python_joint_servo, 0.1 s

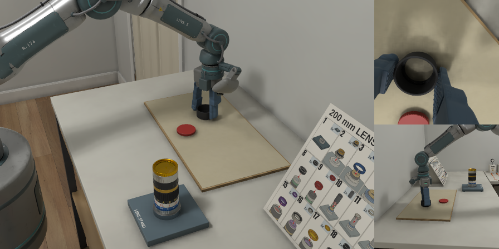R joints -5 57 67 -3 55 163, 727 56 31, 1 -4 -100, 41 -91 4, 56. Torso joints 163. Base. Camera 172 -1038 757, 33 78 -53, 92 -40 0
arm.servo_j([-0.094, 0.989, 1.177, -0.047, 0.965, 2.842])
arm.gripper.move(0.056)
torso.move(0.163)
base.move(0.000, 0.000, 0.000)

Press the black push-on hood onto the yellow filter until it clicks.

arm.servo_j([-0.093, 0.988, 1.180, -0.049, 0.962, 2.843])
arm.gripper.move(0.044)
